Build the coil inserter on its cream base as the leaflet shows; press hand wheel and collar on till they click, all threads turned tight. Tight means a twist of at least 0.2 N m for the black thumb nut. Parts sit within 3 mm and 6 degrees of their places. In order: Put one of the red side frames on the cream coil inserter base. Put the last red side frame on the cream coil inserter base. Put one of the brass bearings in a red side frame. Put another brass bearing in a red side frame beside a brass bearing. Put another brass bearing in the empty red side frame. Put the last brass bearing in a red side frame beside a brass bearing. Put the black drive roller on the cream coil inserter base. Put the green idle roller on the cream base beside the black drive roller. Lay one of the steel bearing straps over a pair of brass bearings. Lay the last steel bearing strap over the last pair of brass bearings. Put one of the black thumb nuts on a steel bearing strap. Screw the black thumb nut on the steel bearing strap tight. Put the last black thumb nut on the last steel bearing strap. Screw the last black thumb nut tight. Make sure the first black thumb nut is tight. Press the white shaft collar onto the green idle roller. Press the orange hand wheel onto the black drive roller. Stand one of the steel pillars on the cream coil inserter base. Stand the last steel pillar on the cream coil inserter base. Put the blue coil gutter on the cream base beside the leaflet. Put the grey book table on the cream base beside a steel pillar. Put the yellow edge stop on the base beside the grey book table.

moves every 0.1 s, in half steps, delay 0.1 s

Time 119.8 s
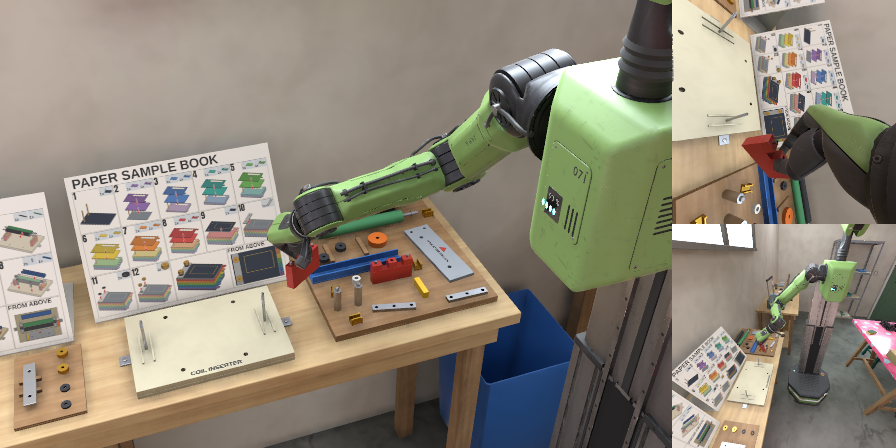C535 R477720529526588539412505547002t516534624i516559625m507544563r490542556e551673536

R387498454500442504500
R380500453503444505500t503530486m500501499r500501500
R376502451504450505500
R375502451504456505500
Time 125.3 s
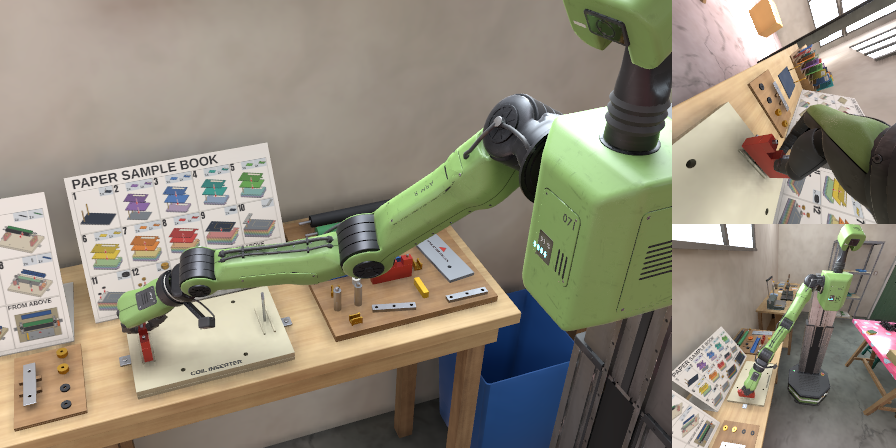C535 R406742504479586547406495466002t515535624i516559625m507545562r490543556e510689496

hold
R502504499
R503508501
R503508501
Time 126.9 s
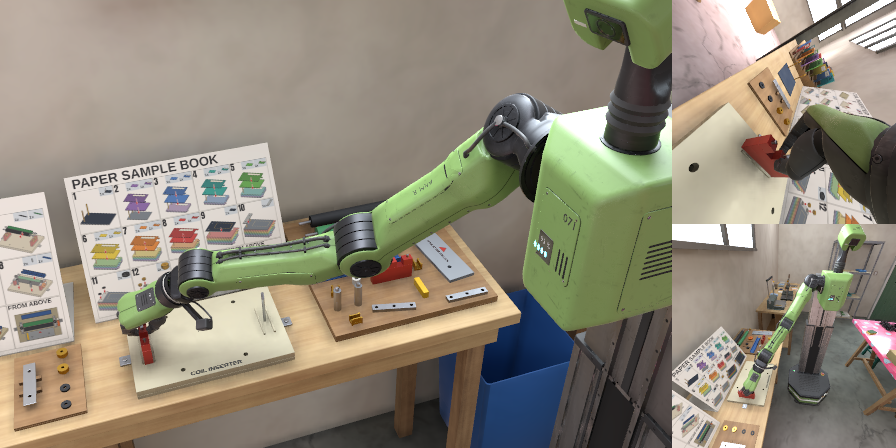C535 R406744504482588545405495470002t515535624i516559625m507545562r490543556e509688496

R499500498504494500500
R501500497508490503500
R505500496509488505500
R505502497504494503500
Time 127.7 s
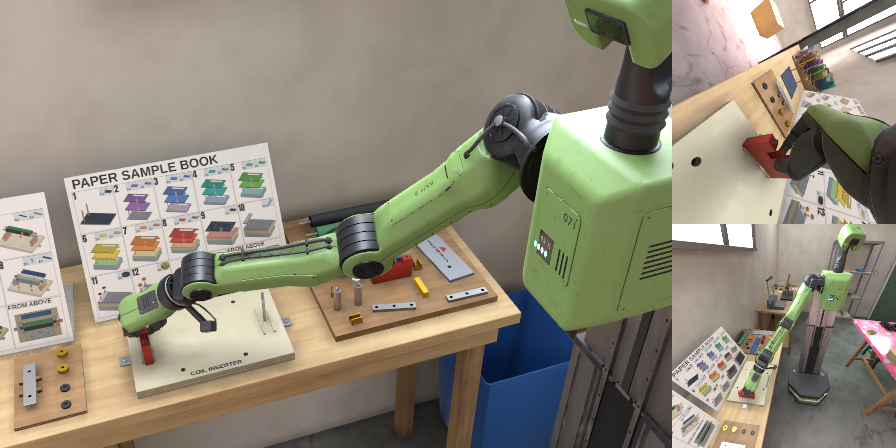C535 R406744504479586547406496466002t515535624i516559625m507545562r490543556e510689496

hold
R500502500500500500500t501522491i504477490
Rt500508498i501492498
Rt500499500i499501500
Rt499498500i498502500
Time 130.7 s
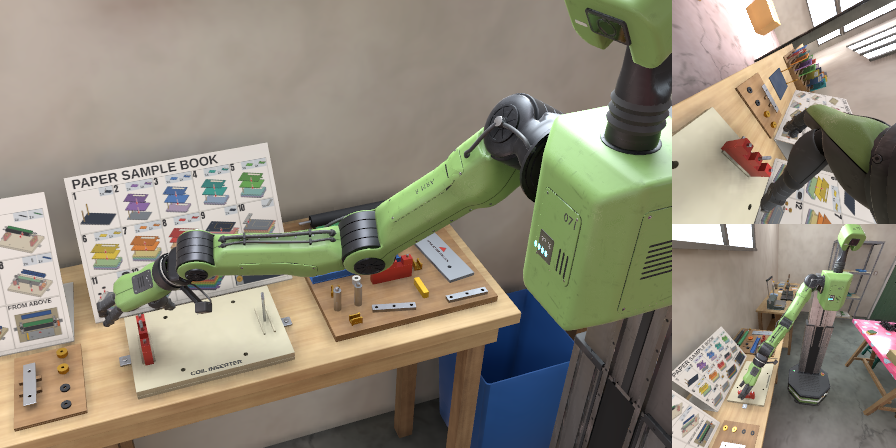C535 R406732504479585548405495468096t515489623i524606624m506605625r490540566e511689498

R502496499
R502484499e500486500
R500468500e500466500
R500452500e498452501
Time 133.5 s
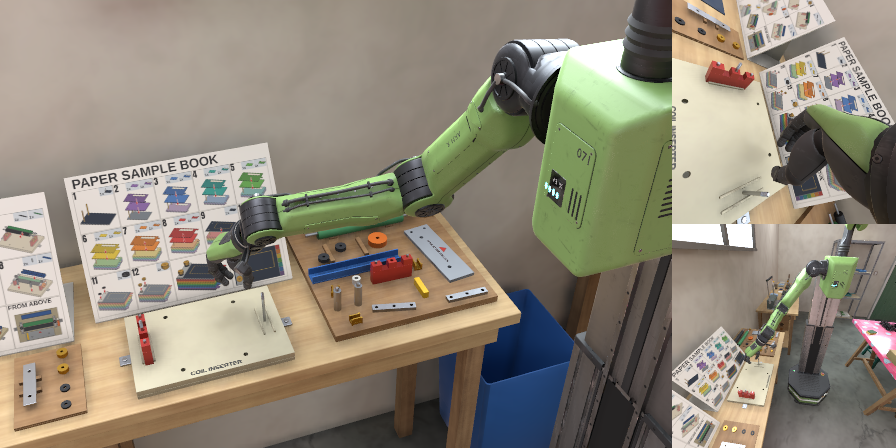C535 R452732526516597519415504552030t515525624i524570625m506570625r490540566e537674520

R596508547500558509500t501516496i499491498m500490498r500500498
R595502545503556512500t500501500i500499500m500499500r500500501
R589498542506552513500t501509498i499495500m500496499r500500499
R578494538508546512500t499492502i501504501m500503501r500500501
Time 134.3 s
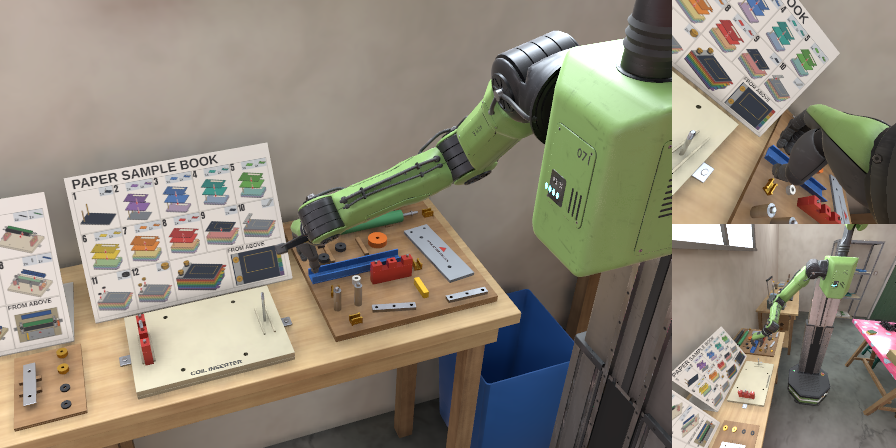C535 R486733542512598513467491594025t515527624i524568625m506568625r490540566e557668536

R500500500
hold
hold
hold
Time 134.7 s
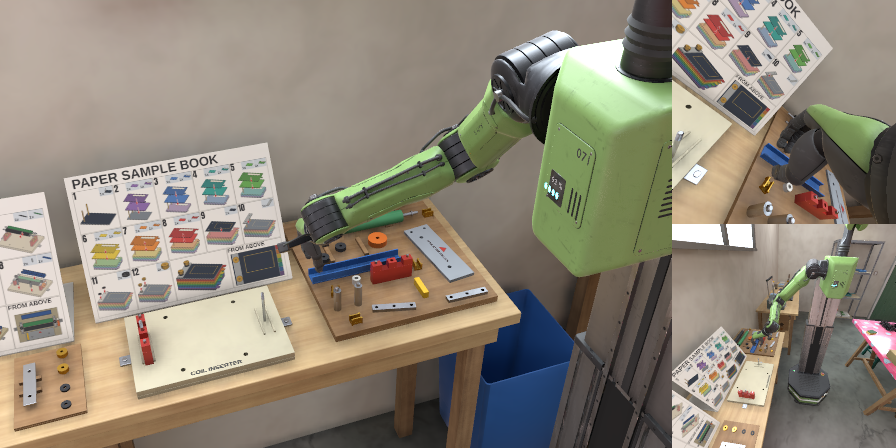C535 R487733543512598514469490595027t515526624i524568625m506568625r490540566e557668536

B496500500
B486500500
B470500500
B455500500
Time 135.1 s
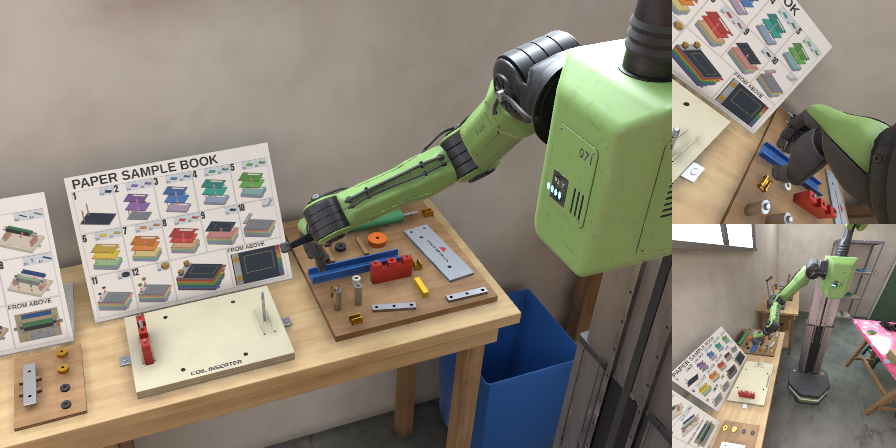C535 R489733543512598514469490595027t515526624i524568625m506568625r490540566e559668537

B445500499
B440500499
B441500499
B447500500
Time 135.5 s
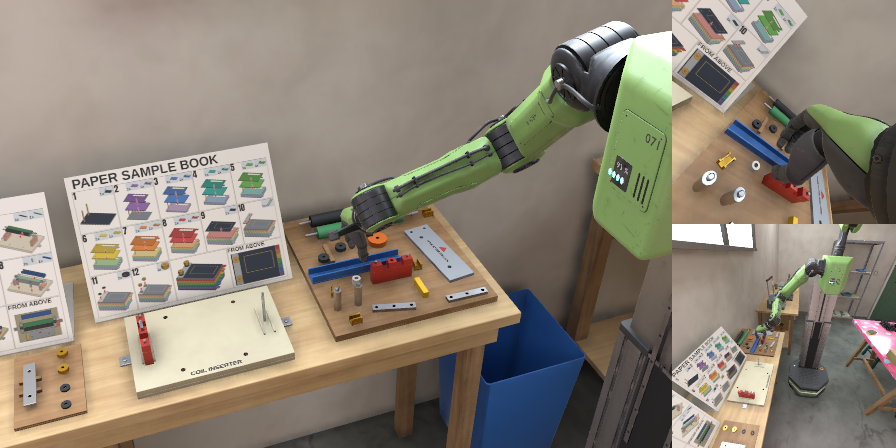C535 R512732552512598514470490595027t515526624i524568625m506568625r490540566e579668544

B458500500
B471500500
hold
hold
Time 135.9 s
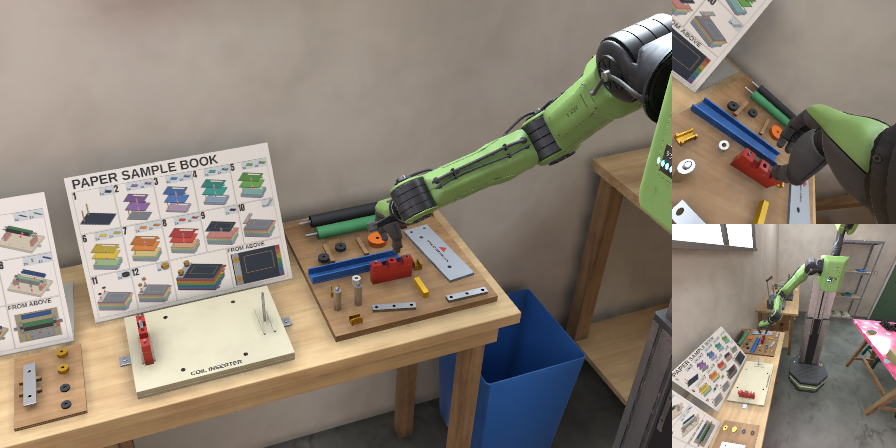C535 R526732557511598514469490595027t515526624i524568625m506568625r490540566e596668550

hold
hold
hold
hold
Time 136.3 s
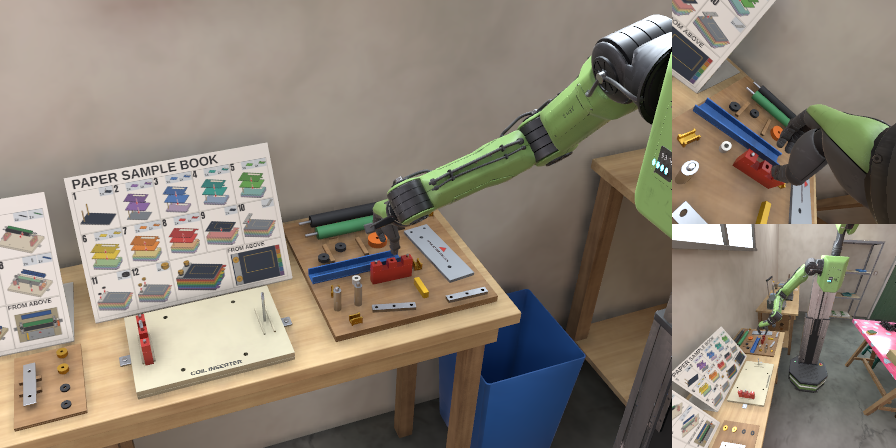C535 R525733557512598514469490595027t515526624i524568625m506568625r490540566e596668550

hold
hold
hold
R501528502495500498500
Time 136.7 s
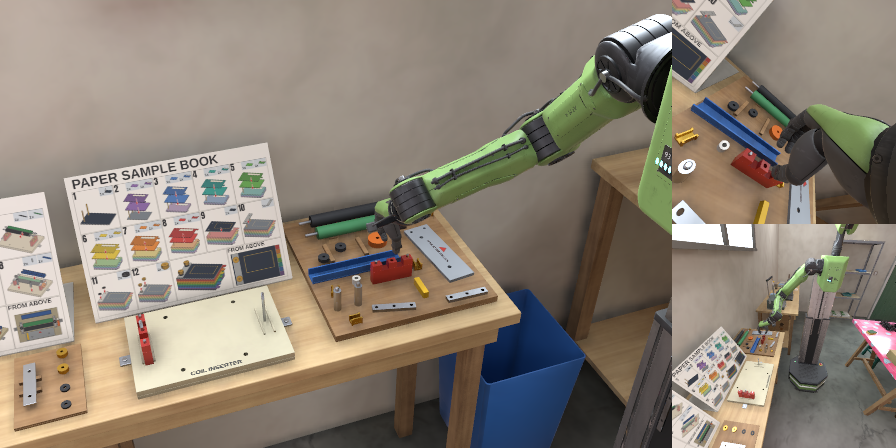C535 R526733557512598514469490595027t515526624i524568625m506568625r490540566e596668550

R504556503490500498500
R504570503488500499500
R500566500490500498500
R500552500493500499500
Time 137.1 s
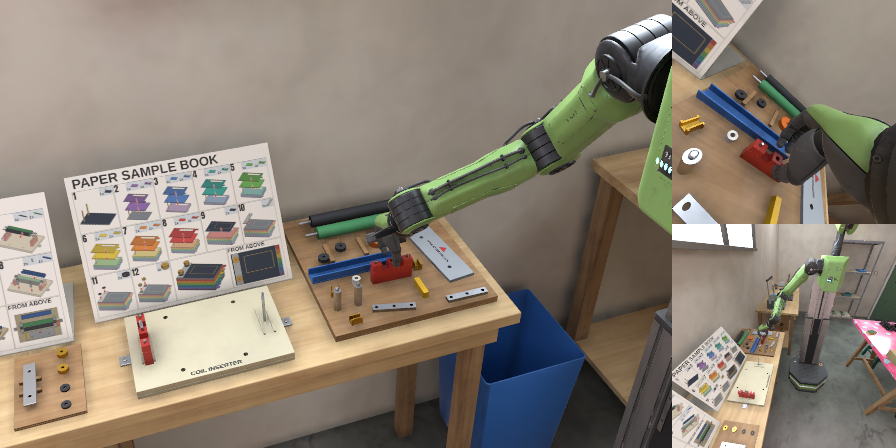C535 R527744557513599508469496595027t515526624i524568625m506568625r490540566e597671547

R500534500496500500500
R500516500
hold
R502500499500500500500
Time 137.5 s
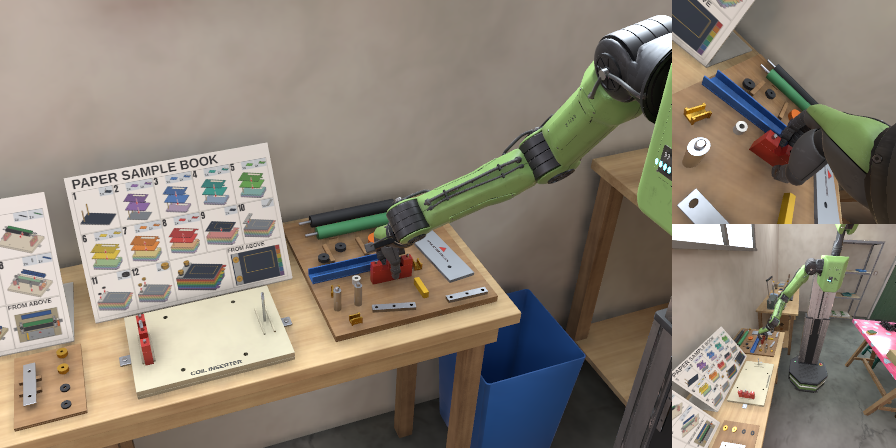C535 R527750557513599504470500595027t515526624i524568625m506568625r490540566e596673544

hold
R500500500t500505500i500497500m500496500
Rt500506500i500496500
Rt500506500m500495500
Rt500505500i500496500m500495500
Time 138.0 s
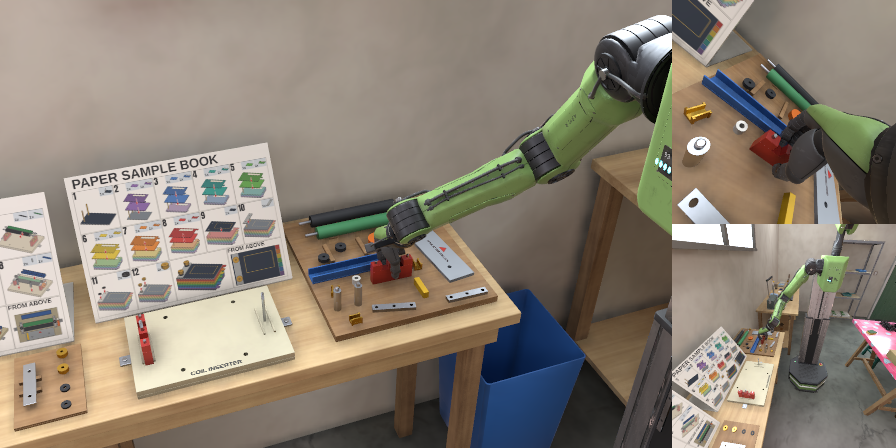C535 R527750557514599504470500595021t515529624i524566625m506565625r490540566e596673543

Rt500504500i500496500m500495500
Rt500504500i500496500m500501500
Rt500500499i500496501m500501500
Rt501506498i499499500m500496499
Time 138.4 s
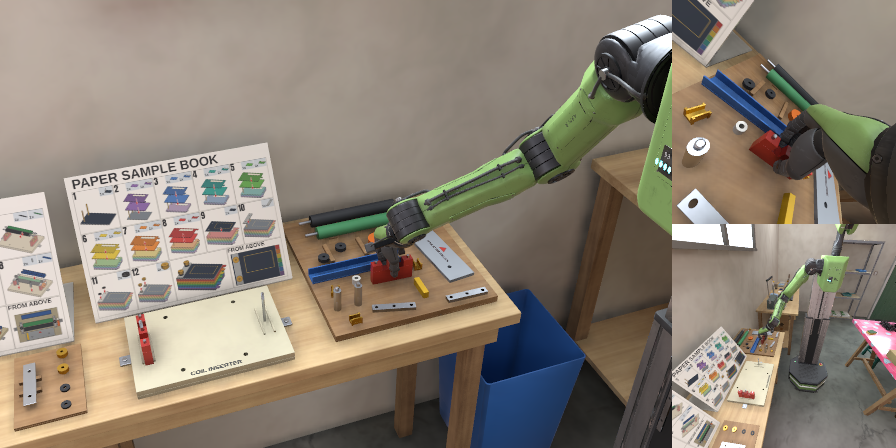C535 R527750557514599504470500595014t515533625i524562625m506562626r490540566e596673544

Rt502515495i498494498m499491497r500500497
Rt503524491i498491495m499488495
Rt503524491i498489496r500500497
Rm500489495r500500497
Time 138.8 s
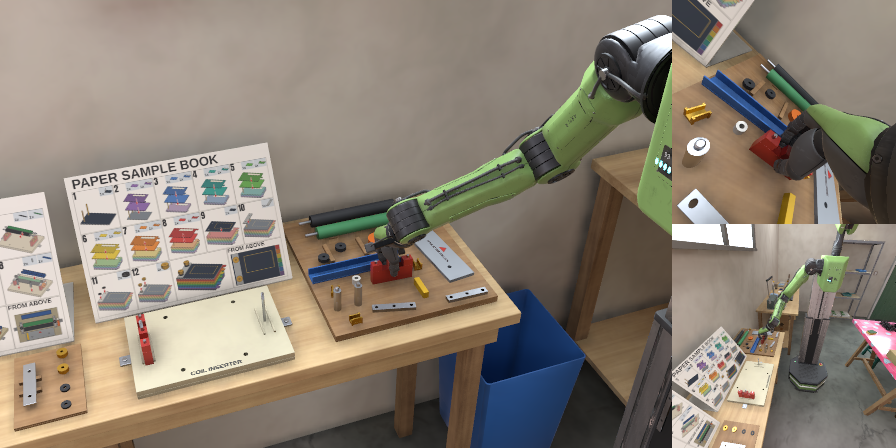C535 R527750557514599504470500595011t515535624i523561625m506560625r490540564e596673544

Rt502523491r500500497
R500494500r500500497
R500486500503500501500i499489496r500500497
R498468501505500502500
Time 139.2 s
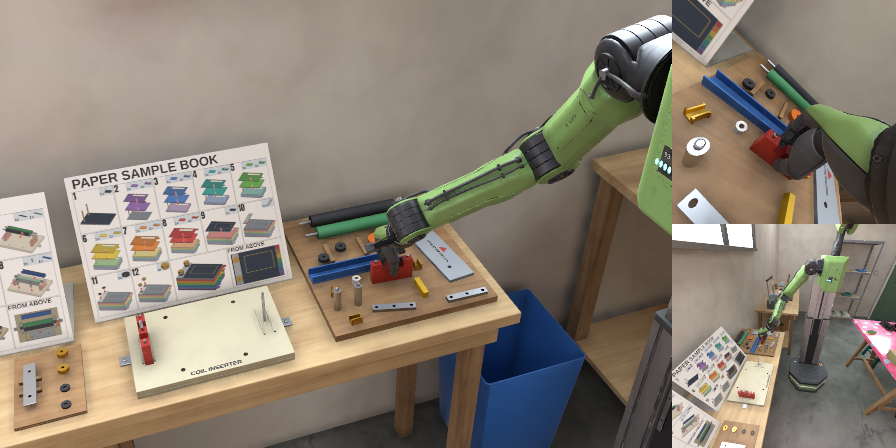C535 R527750557514599505470500595010t515535624i523561625m507560625r490540560e596673544

R495446504510498502500m499488495r500501498
R492414515515490504500
R488394526521480503500
R483400530522464505500r500501499
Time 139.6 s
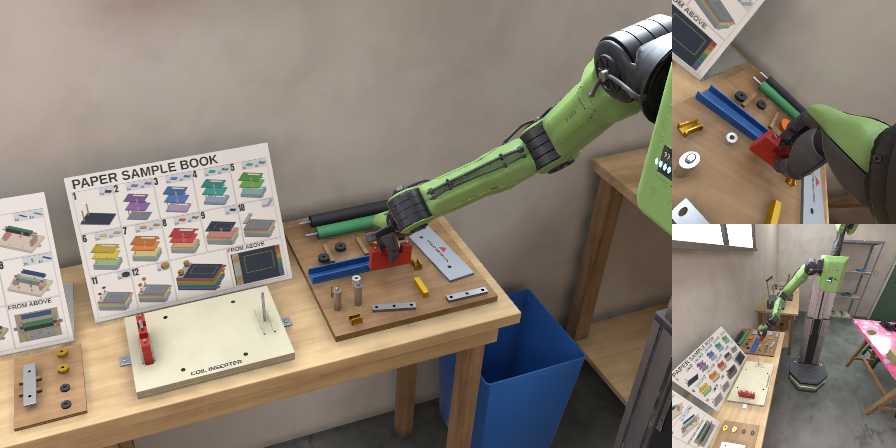C535 R526742558512599509468495595010t515535624i524561625m507560625r490541558e597669549

R479420530520452504500
R478446524515446499500
R477466513512444497500r500501499
R479482501506444495500
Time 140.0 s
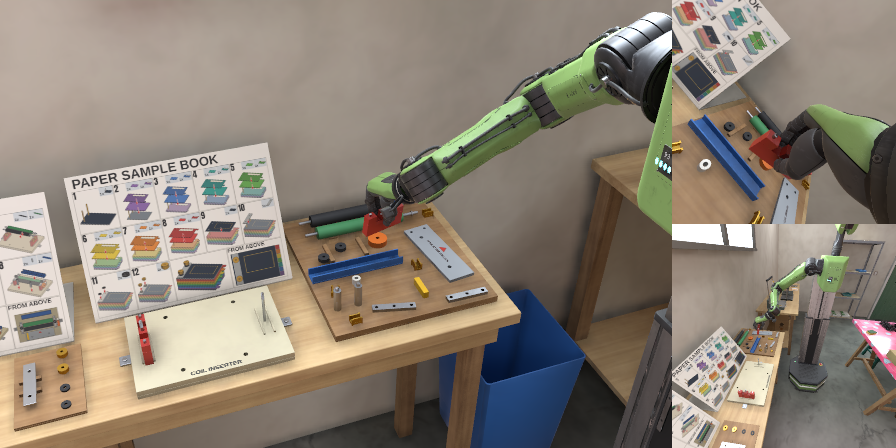C535 R521722566503596527440480578010t515535624i524561625m507560625r490542557e597653563

R481490493505444491500
R488496484503444488500
R493500477500444487500
R501504469499444485500
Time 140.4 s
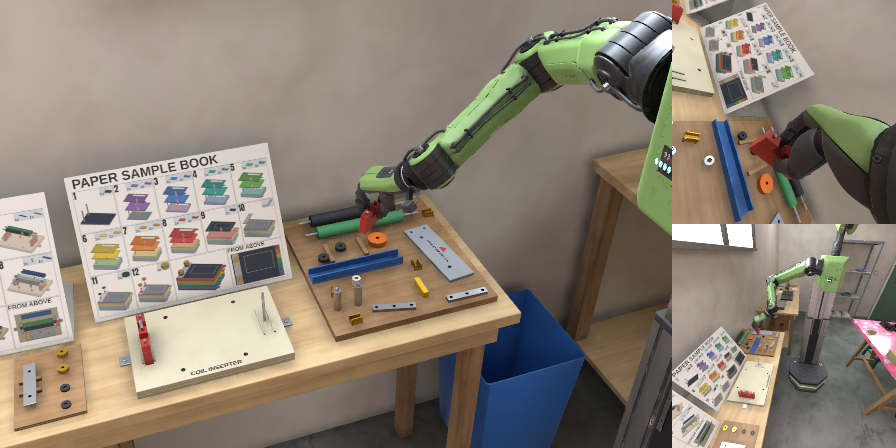C535 R517719565497595531414482547010t515535624i524561625m507560625r490543556e595638571

R509508463498444483500
R517510456495446480500
R524512453495448480500
R528514451493452481500
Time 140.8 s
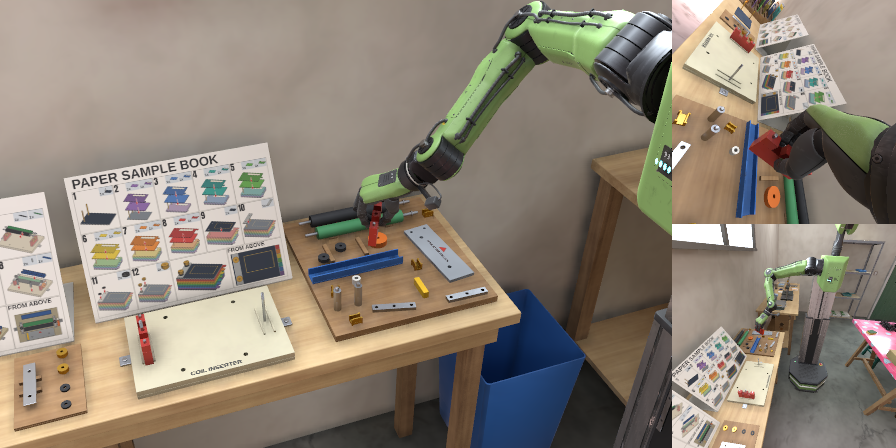C535 R518721559496596529401492514010t515535624i524561625m507560625r490543556e589625574

R530512457493458481500
R527510465494466483500
R524508471494474487500
R514504482497486493500
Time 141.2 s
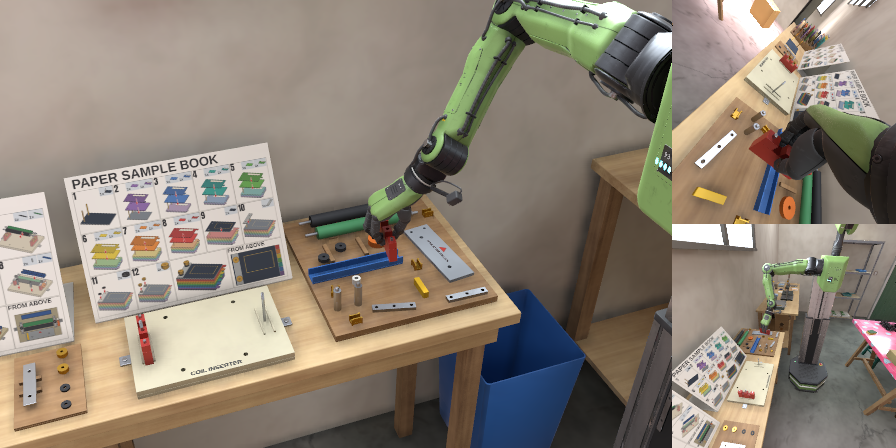C535 R524724549501597524403507478010t515535624i524561625m507560625r490543556e582617574

hold
hold
hold
B503500500
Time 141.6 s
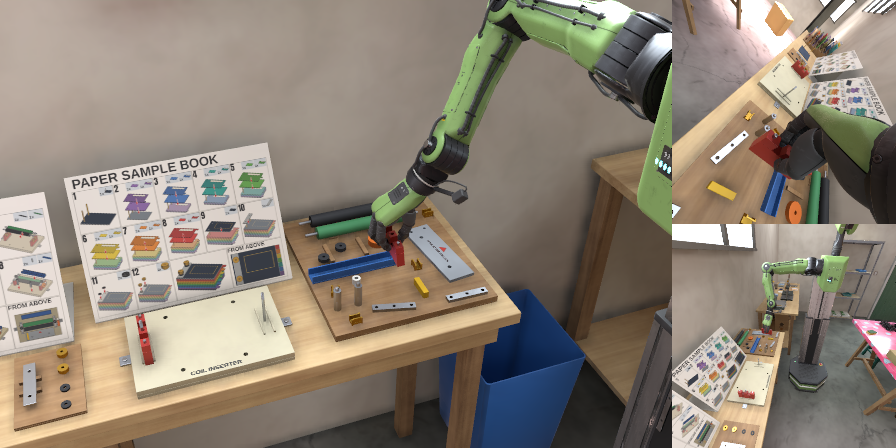C535 R526724547503597523404509472010t515535624i524561625m507560625r490543556e580616574

B511500500
Rt501522491m498488494 B524500500
B537500500
B548500500
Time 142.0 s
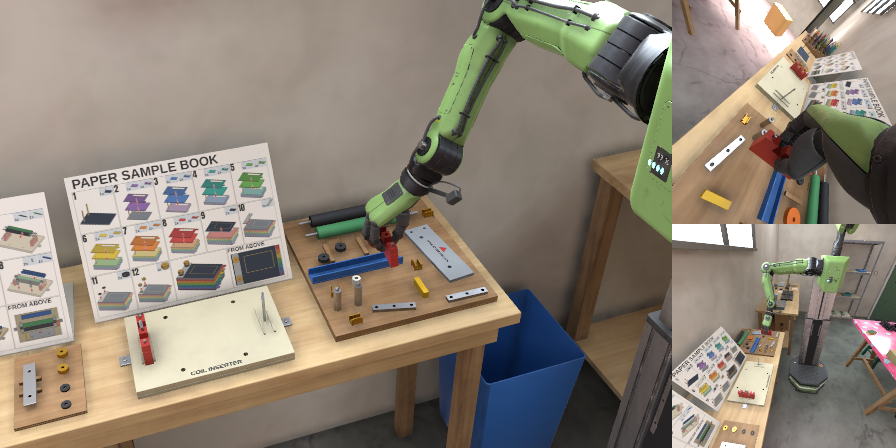C535 R521724545502597522404509472010t515535624i524561625m506560625r490543556e576616572

B557500500
B564500499
B567500499
B567500499
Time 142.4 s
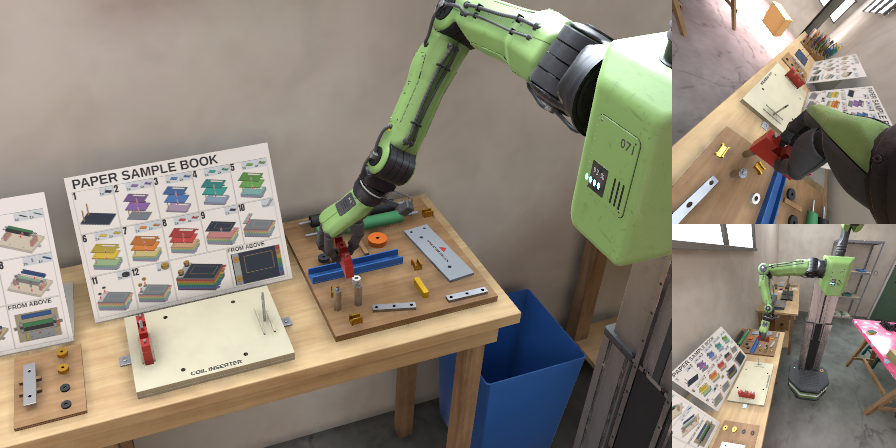C535 R498724537503597523404509472010t515535624i524561625m505560625r490543556e555616565

B565500500
B560500500
B553500500
B544500500
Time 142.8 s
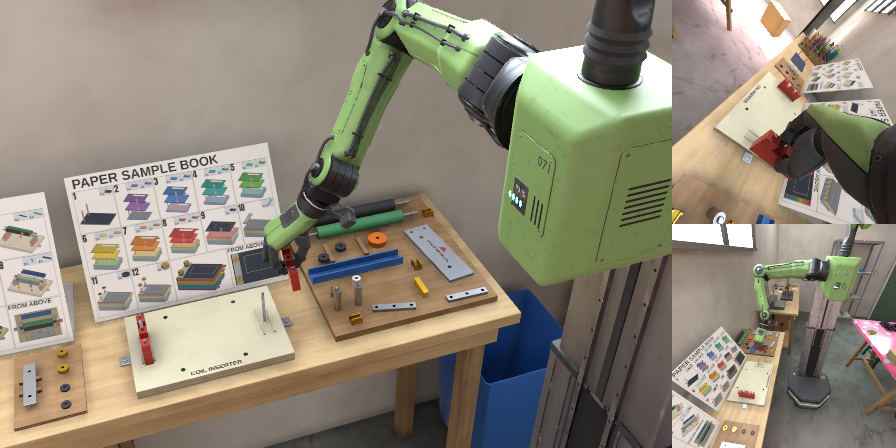C535 R475724529503597523404509473010t515535624i524561625m505560625r490543556e530616556

B533500500
B520500500
hold
hold
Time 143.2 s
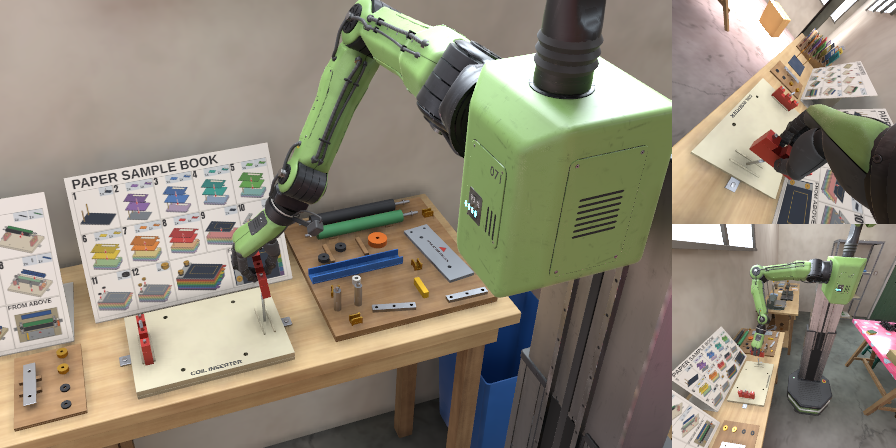C535 R461724524503597523404510473010t515535624i524561625m505560625r490543556e516616551

hold
hold
hold
R494506496495494503500
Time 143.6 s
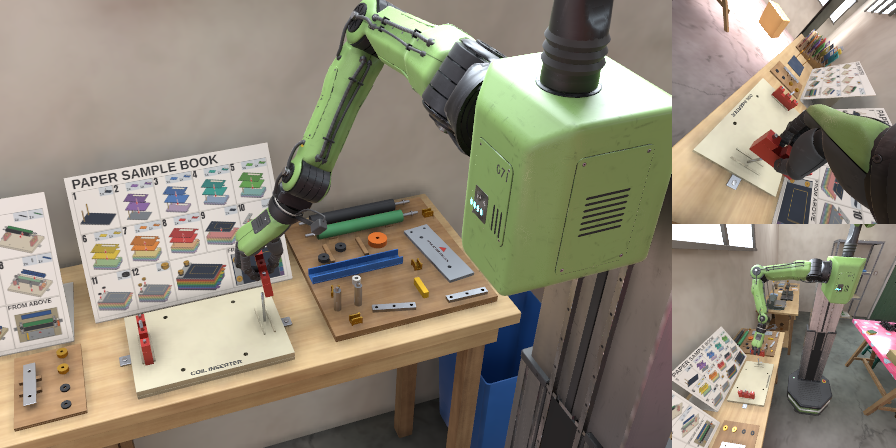C535 R462724524503597523404509473010t515535624i524561625m505560625r490543556e516616551

R495512498489488505500
R501516502488488508500
R504518503489492510500
R503518501493496508500
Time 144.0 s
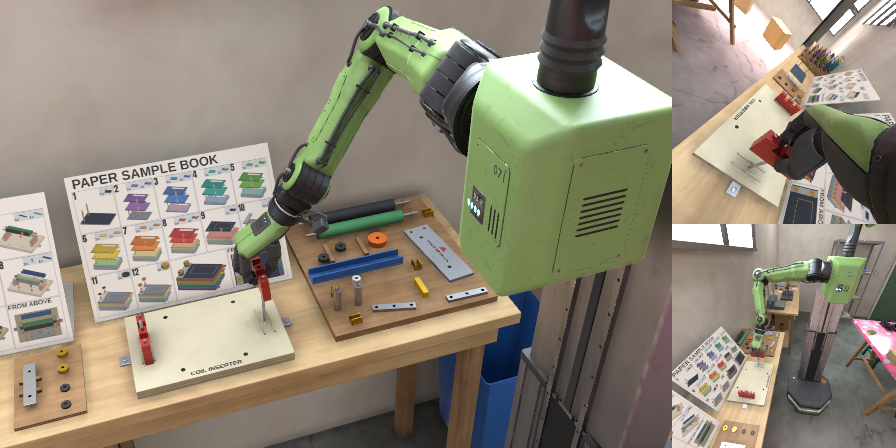C535 R461727524498599516406504466010t515535624i524561625m505560625r490543556e522621552

R501516497496498506500
Rt501522492i498489496
R499502498
hold
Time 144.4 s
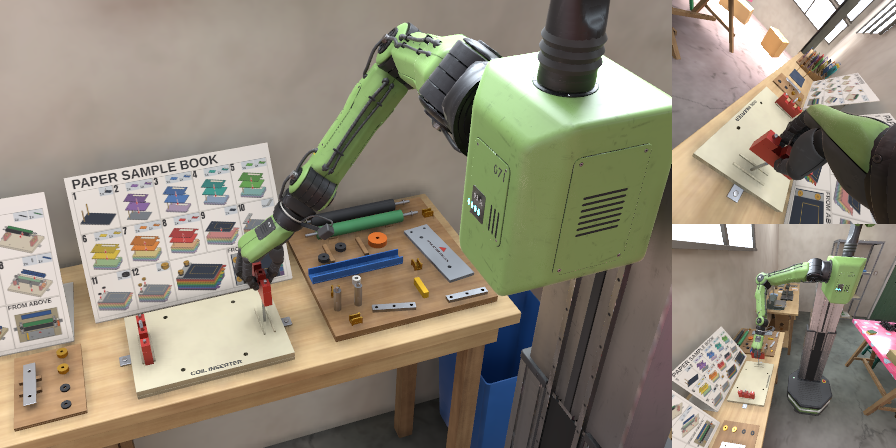C535 R461730524494599514406499465010t515535624i524561625m505560625r490543556e530628551

hold
R500500500500502500500
hold
hold
R499498498
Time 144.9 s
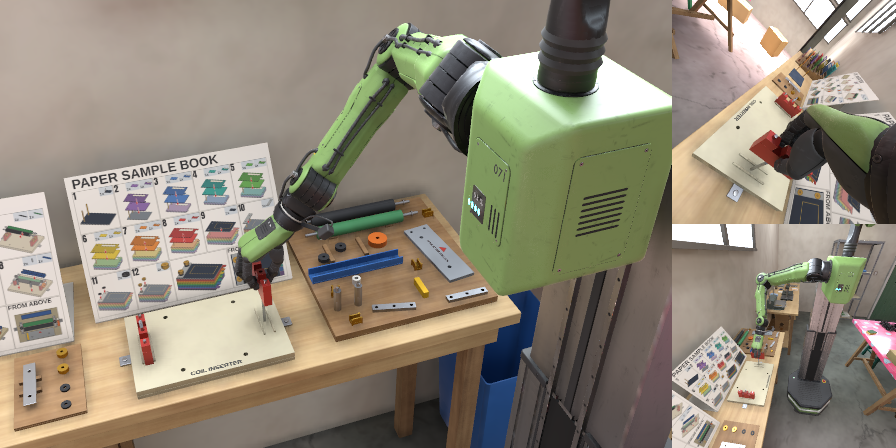C535 R461730524494599514406499465010t515535624i524560625m505560625r490543556e530628551

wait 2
R499502498e496502500
R499512498e496512500
R502520499e498518501
R502516499e498518501
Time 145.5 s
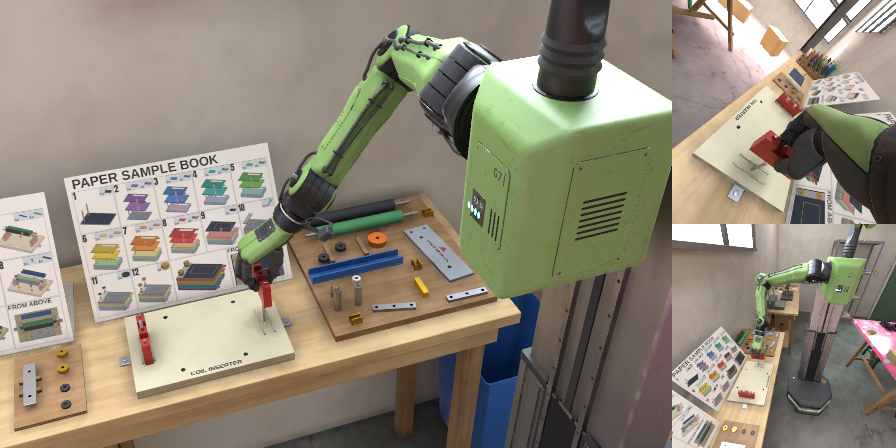C535 R461731524494599514406499465010t515535624i524560625m505560625r490543556e530629551

Re498508501
hold
R499498498
hold
hold
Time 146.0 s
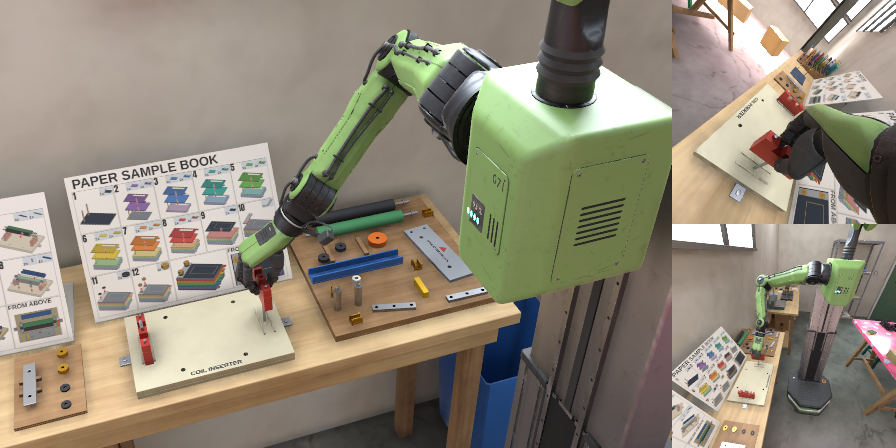C535 R461733524494599514406499465010t515535624i524560625m505560625r490543556e530631551

R499494498501502497500
R498488496503502496500
R498490496
R499494498501500497500
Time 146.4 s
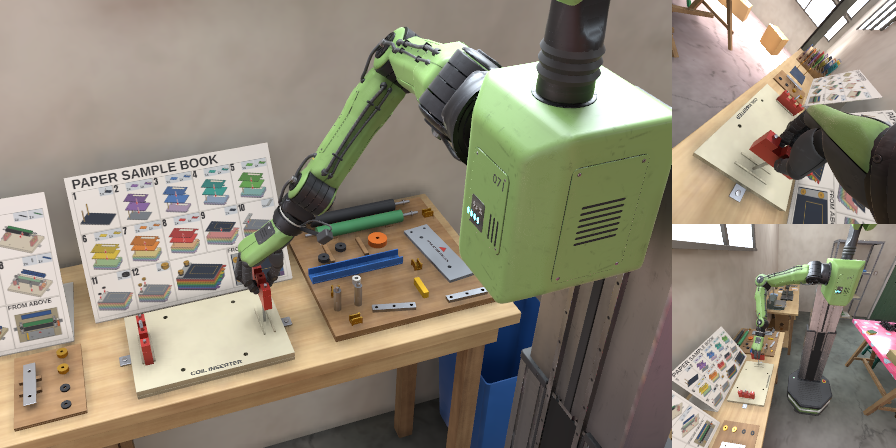C535 R461732524495599514406500466010t515535624i524560625m505560625r490543556e528629552

hold
hold
R500502500
R499510498t500522491i498488495e500512500
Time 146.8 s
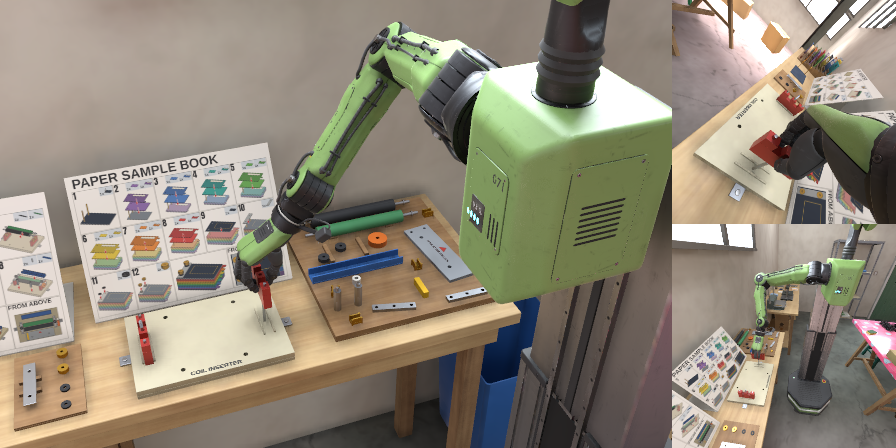C535 R461731524496599515406502466010t515535624i524560625m505560625r490543556e526628552

R499526498e500528500
R499542498e506546499
R498552501e511558499
R500556500t503523491i498491496m500489495e513560498
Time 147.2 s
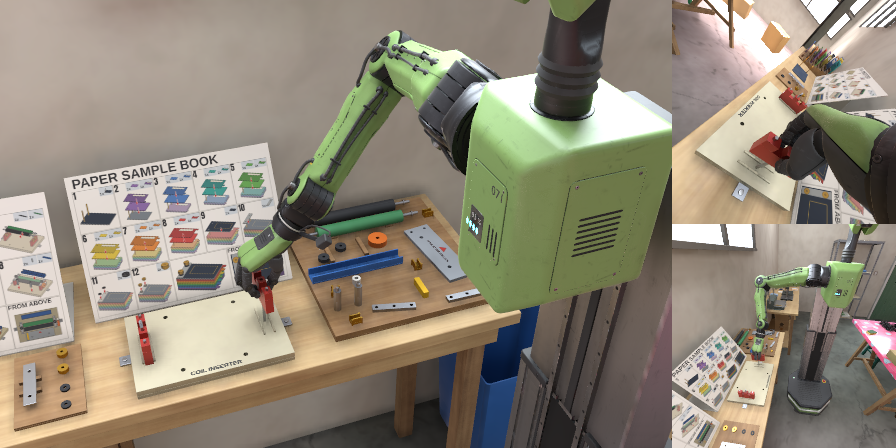C535 R461736523496599515406501466010t513534624i524559624m505560625r490543556e527633552

R498548501e502550499
R499534498e489530501
R499516498e491514500
hold
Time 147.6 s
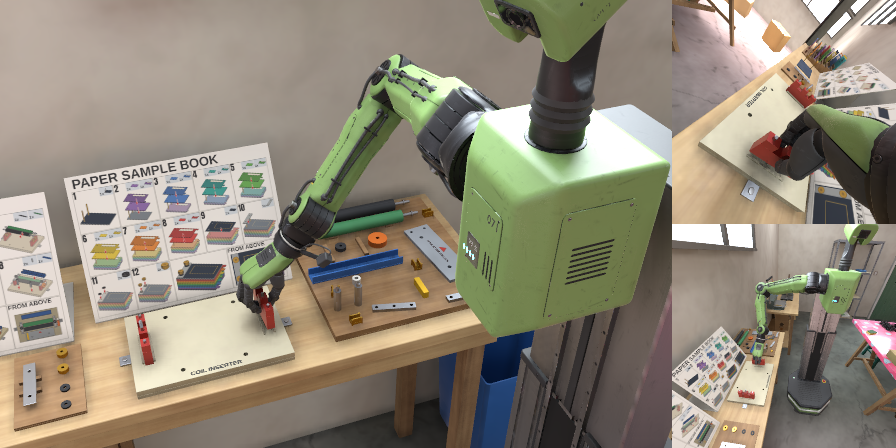C535 R461746524496599514406501466010t513534624i523559624m506560625r490543556e527643552

hold
R502502499502506504500
R504506498504510505500
R504506498504508505500
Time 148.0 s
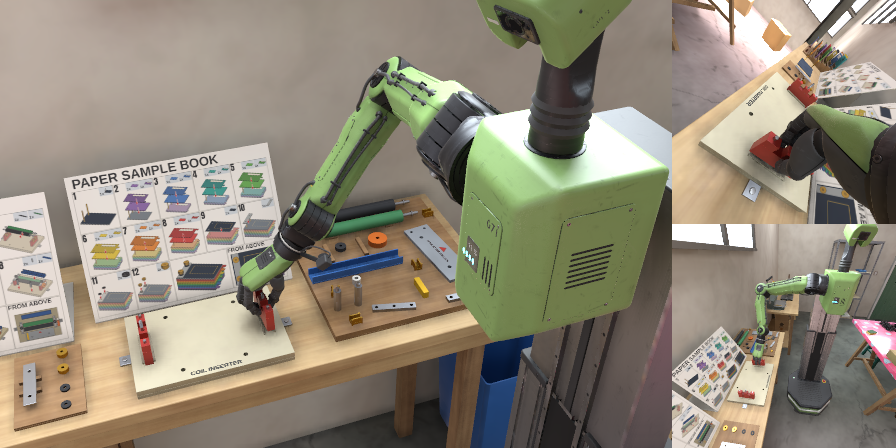C535 R461747524496599515405501467010t513534624i523559624m506560625r490543556e528644552

R502504499501504502500
R502504499501504502500
R500502500501504502500
R499500498501504502500t504522492
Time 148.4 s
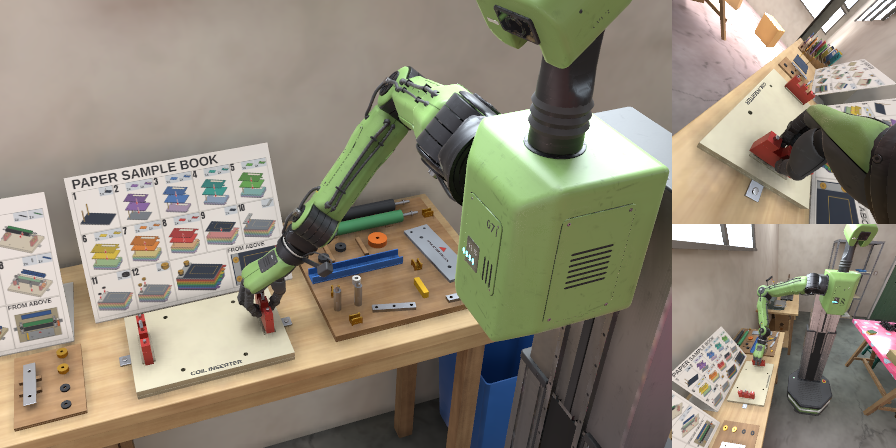C535 R461748523494598517404499472010t513534624i523560624m506560625r490543556e531648551

R496500497501502502500
R498500496501498502500
R502500499500492500500
R503498501499490498500
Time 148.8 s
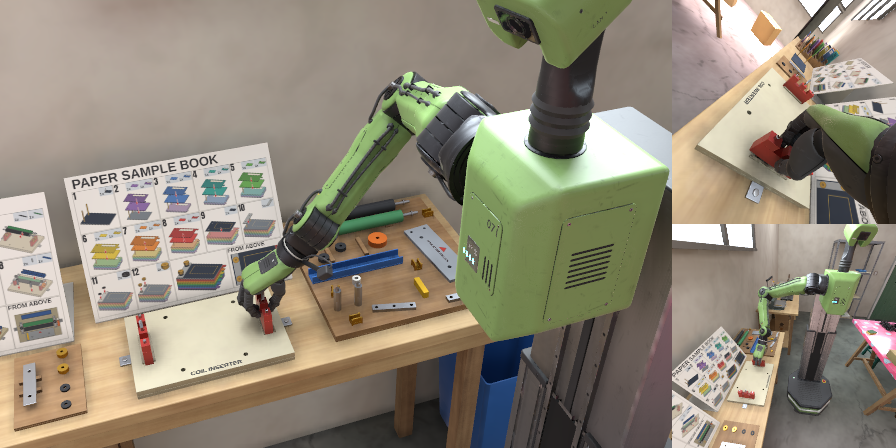C535 R461748523493598518404498473010t514534624i523560624m506560625r490543556e533650551

R504500500499490498500
hold
R502500499
R499500498501502502500
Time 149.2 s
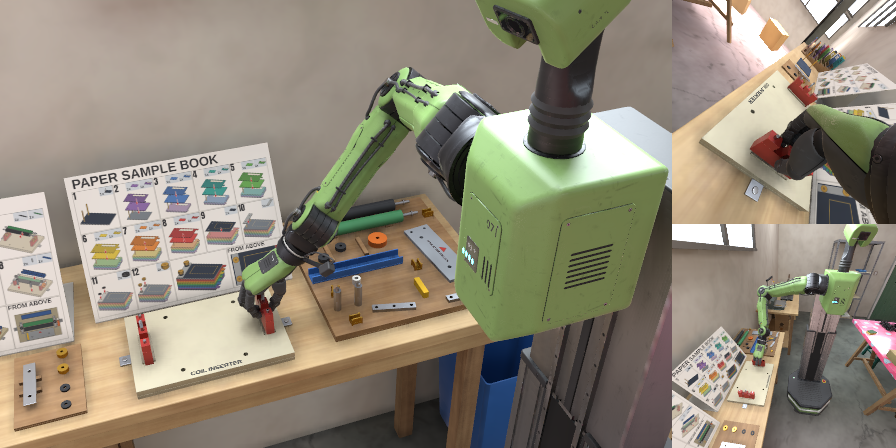C535 R461748524494598517406499467010t514535624i523560624m506560625r490543556e531648551

R498500496502506504500
R498500496501510502500
R501500497501512502500
hold
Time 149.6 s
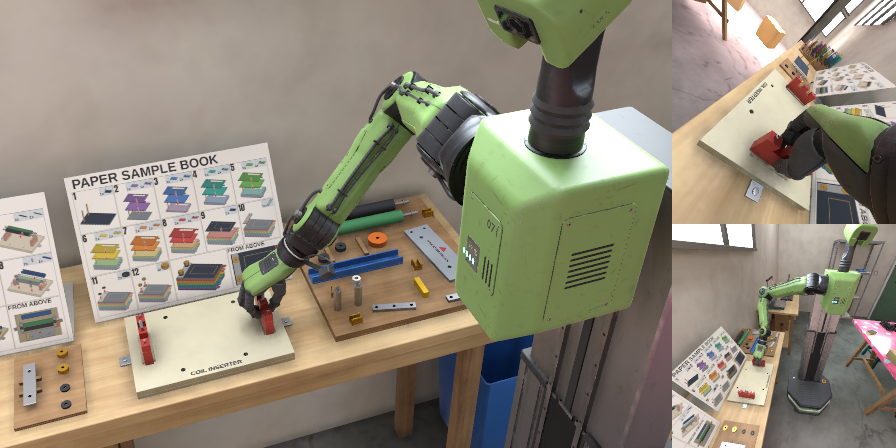C535 R461749523493598518404498471010t514534624i523560624m506560625r490543556e533650551

R502500499500500500500
R502502499500496500500
R502502499501494502500
hold
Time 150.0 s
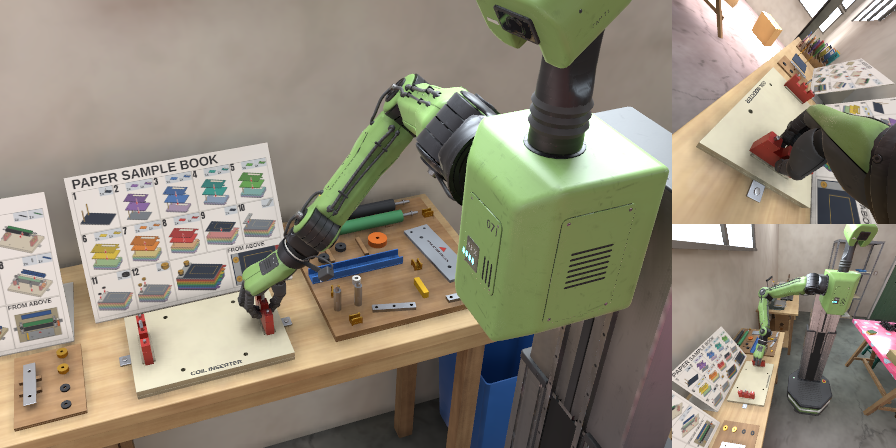C535 R461749523493598518404498472010t513534624i523560624m506560625r490543556e534651550

hold
R499500498t503517494i499493498m500491496
Rt501506499i500497500m500497499
Rt500499500i500501500m500501500
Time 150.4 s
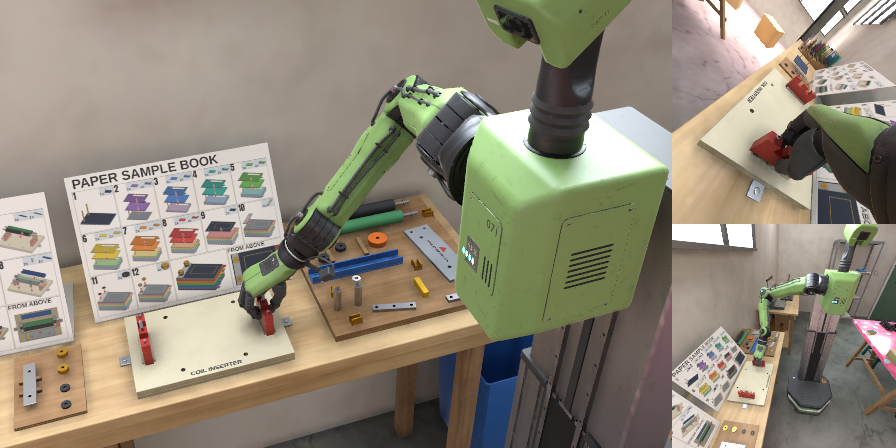C535 R461749523492598518404498471010t514534624i523560624m506560625r490543556e534652550

R502498499t500498500i500502500m500502500
Rt500497500i500503500m500503500
Rt500497500i500504500m500504500
Rt500496500
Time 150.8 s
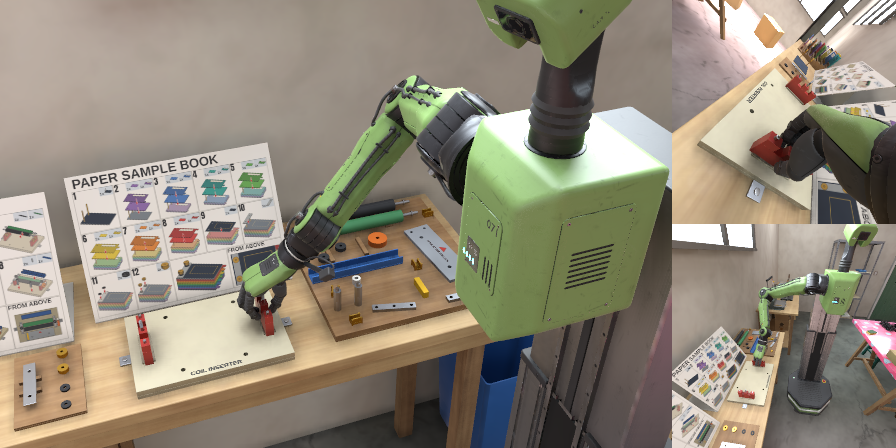C535 R461749523492598518404498471016t513532625i523562625m506563625r490543556e534652550

Rt501497500r500498505
R500500500i500500501r500499505
Rt501499500i500500501r500499505
R500498500500500500500i500501501r500499505
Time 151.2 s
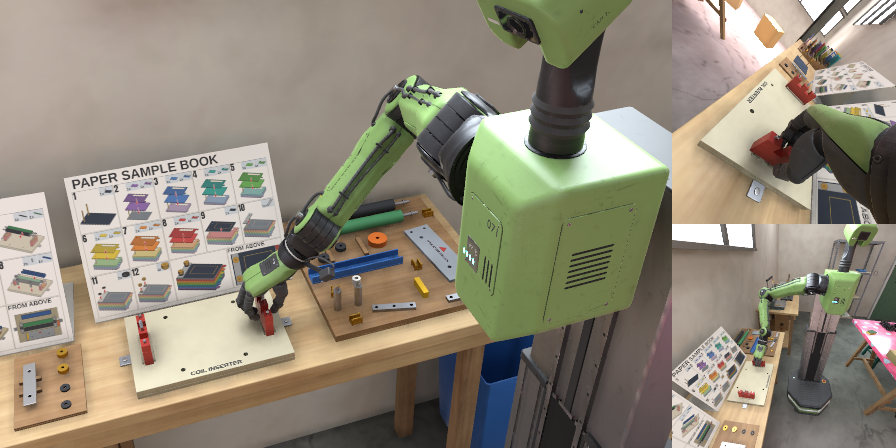C535 R461749523492598518404498471022t514528625i523565625m506566625r490542559e534652550

R500490500501500497500i500501500r500499505
R500480500502502495500t501500500
R497466499506504490500
R498460496512506488500
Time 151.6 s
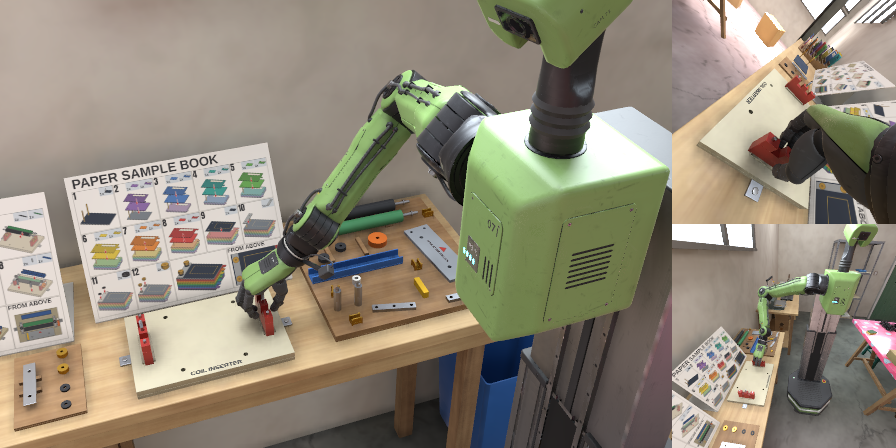C535 R461748523493598519404499471023t514527625i523566625m506566625r490541565e531648551

R497458495518510491500
R499458494523512498500
R502458495526512503500
R503460496523510507500
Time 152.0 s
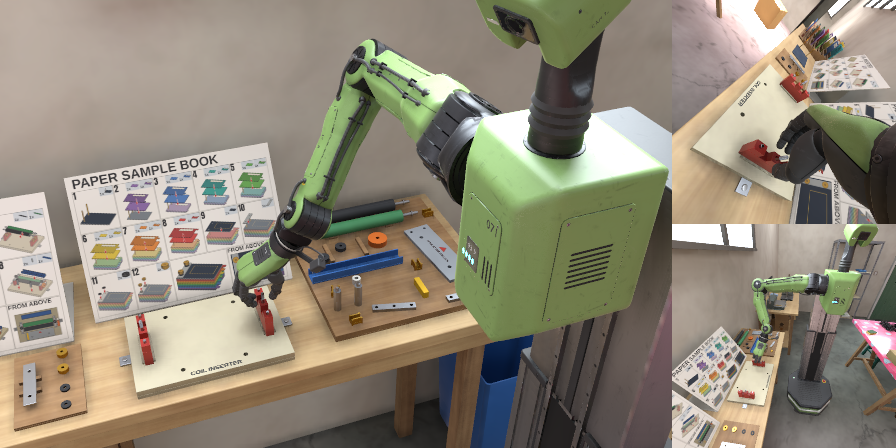C535 R461739523501595530403508478023t515527625i523566625m506566625r490541566e515633550

R502466499519508507500
R502474499514506506500
R502484499
hold
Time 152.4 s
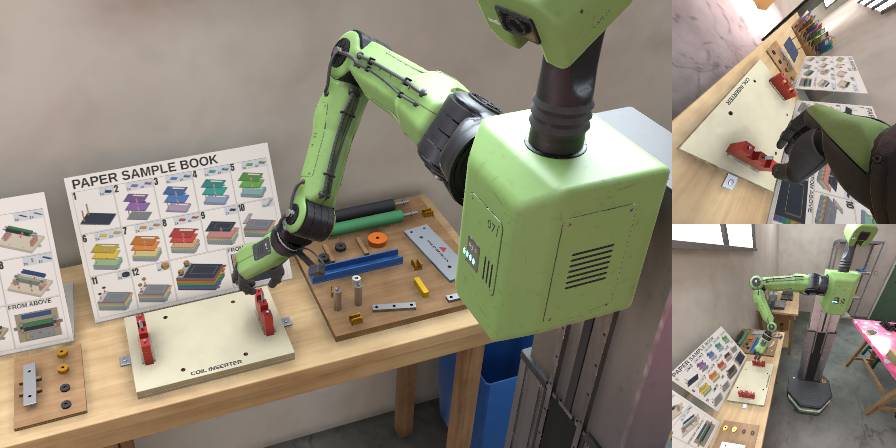C535 R461732523499590543401506485023t515527625i523566625m506566625r490541566e510630549

R500500500500500500500
hold
R500500500
Rt500496501i500506502m500497498
